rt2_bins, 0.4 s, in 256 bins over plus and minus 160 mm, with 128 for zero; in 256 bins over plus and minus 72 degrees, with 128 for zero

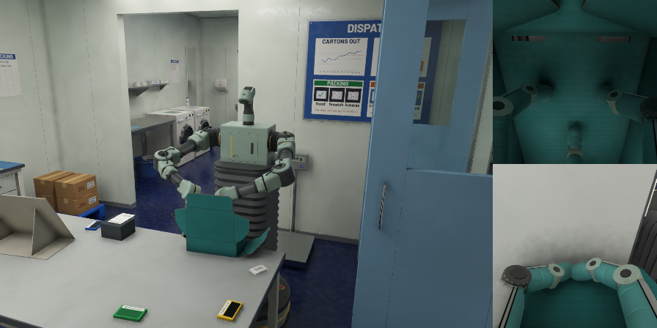R 524 -103 820, 0 0 -100, -91 42 0, 4, tips 0 -10 142, 6 0 138, -12 8 141. L 511 55 817, -1 0 -100, 81 59 -1, 55, tips 0 36 146, 32 -18 146, -30 -18 146. Base. Camera 1930 635 1619, -91 -31 -26, -32 95 1

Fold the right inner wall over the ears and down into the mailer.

0 128 127 131 128 128 128 231 128 133 126 123 124 124 130 124 127 128 128 128 128 128 128 145 128 128 128 128 128 128 127 128 128 128 128 128
